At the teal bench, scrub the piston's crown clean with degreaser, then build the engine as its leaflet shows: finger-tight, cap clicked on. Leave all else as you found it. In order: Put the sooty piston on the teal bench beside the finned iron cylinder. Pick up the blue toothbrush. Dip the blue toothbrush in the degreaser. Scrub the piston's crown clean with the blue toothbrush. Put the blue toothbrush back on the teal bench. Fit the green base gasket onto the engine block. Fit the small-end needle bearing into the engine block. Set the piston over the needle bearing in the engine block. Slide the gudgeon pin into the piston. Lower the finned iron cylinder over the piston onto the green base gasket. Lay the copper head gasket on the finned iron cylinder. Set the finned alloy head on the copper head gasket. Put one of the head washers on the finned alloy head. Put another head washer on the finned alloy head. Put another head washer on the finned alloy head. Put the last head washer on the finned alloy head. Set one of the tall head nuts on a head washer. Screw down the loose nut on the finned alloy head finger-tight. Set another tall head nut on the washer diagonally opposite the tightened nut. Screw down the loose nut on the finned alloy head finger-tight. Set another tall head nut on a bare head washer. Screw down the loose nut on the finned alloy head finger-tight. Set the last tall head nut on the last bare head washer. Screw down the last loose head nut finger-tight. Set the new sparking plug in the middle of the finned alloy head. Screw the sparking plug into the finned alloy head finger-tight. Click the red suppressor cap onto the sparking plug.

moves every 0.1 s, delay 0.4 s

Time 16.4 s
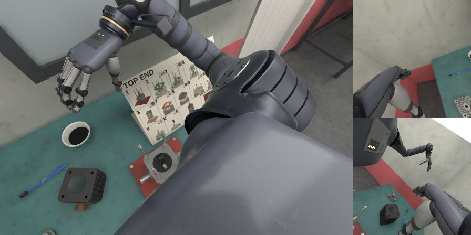C561 R454576310476591465449458425096t515488623i521606624m504606625r487607622l472604602e533596352 L362550208500600500583500444096t515512623i521394624m504394625r487393622l472396602e401557139 E444561

R502492520500507500500
R504488533500513500500
R505484542500516500500
R505482546500518500500
R505482547500518500500
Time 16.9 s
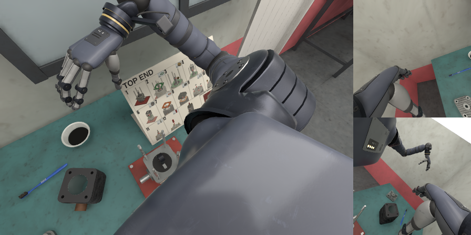C561 R454575312475591466447458426096t515488623i521606624m504606625r487607622l472604602e533596353 L362551208500600500583500444096t515512623i521394624m504394625r487393622l472396602e402557139 E444561

R504482546500518499500
R504482544500517500500
R503486536500514500500
R503491525500510500500
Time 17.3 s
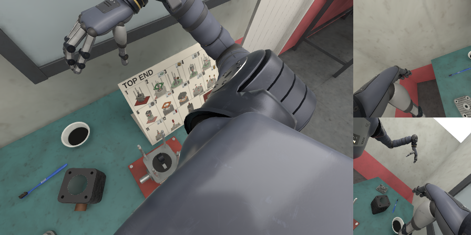C561 R456568330467590472431457441096t515488623i521606624m504606625r487607622l472604602e541591355 L362550208500600500583500444096t515512623i521394624m504394625r487393622l472396602e401557139 E444561

R501495513
R500498504
hold
hold
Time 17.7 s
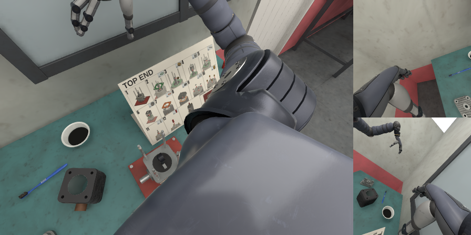C561 R457562348462590480420457458096t515488623i521606624m504606625r487607622l472604602e546585357 L362550208500600500583500444096t515512623i521394624m504394625r487393622l472396602e401557139 E444561

B499500500
B490500500
B477500500
B468500500
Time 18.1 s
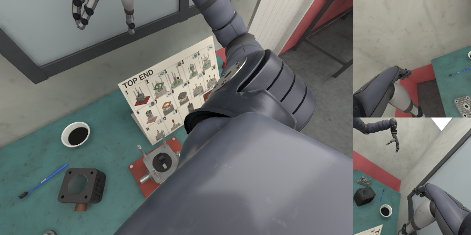C561 R457561350462590481419457460096t515488623i521606624m504606625r487607622l472604602e547584357 L362550208500600500583500444096t515512623i521394624m504394625r487393622l472396602e402557139 E444561

B470500499
R503499498501501500500 B482500500
B495500505
B501500517
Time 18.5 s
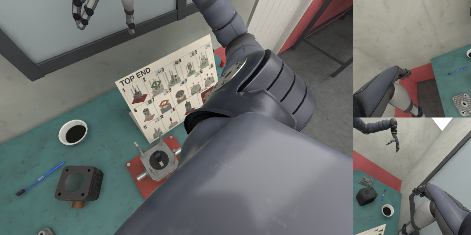C561 R457561350462591481419458460096t515488623i521606624m504606625r487607622l472604602e547584357 L363551208501600500583499444096t515512623i521394624m504394625r487393622l472396602e401557139 E444561

B501500533
R500499498 L501499497 B500500547
R503496494 L505497493 B500500558
R501498496500499500500 B500500567
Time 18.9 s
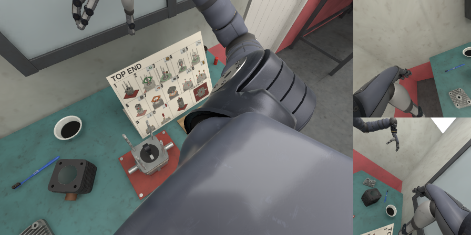C561 R457561350462591482419458460096t515488623i521606624m504606625r487607622l472604602e547584357 L362550208500600500583500444096t515512623i521394624m504394625r487393622l472396602e400557140 E444561

L498501500 B500500572
B500500574
B500500574
B500500570
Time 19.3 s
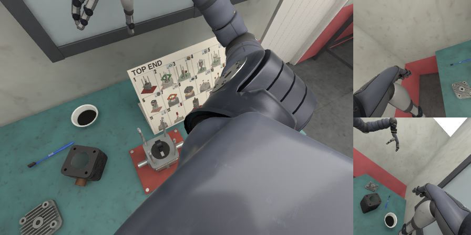C561 R457561350462591482419458460096t515488623i521606624m504606625r487607622l472604602e550584357 L362550207500600500583500444096t515512623i521394624m504394625r487393622l472396602e399557142 E444561

B500500563
B500500553
B500500542
R501500502 L501500503 B500500528
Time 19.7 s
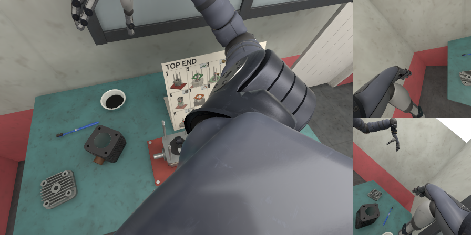C561 R457561349462591481419458460096t515488623i521606624m504606625r487607622l472604602e550583356 L362550207500600500583500444096t515512623i521394624m504394625r487393622l472396602e400557141 E444561

B500500513
R502499501500501501500 L501500502 B494500502
R502500501 B482500499
B466500499
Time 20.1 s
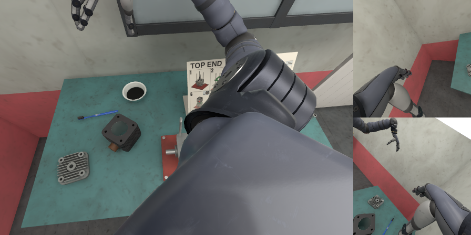C561 R457561349463591481419458460096t515488623i521606624m504606625r487607622l472604602e548583357 L362550207500600500583500444096t515512623i521394624m504394625r487393622l472396602e401557139 E444561

L505497496 B453500499
B445500499
B442500500
B443500500
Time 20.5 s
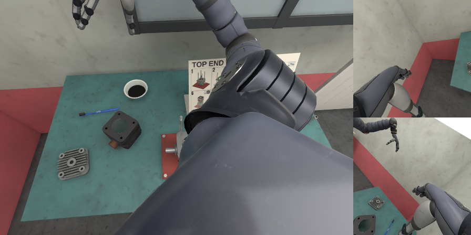C561 R458561349462591481418458461096t515488623i521606624m504606625r487607622l472604602e547584357 L363551208501600500583499444096t515512623i521394624m504394625r487393622l472396602e402557139 E444561

B449500500
B459500500
B473500500
B488500499
